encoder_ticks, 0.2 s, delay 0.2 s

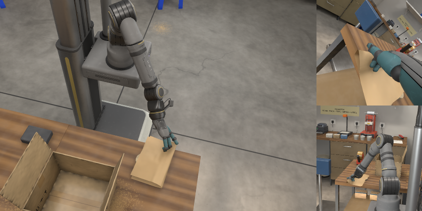R joints 74 31 25 118 -135 21 131, 358 -388 -1, 6 -16 -98, 52 -83 17, 0, tips 54 80 67, 19 68 88, 4 71 93. Torso joints 473. Camera 382 -987 998, -7 62 -78, 97 22 9
2885,2399,2327,3394,508,2283,3534,0,54,80,67,19,68,88,4,71,93,473

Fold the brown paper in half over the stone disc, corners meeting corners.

2863,2432,2326,3371,523,2308,3529,0,54,80,66,19,68,89,4,70,94,473
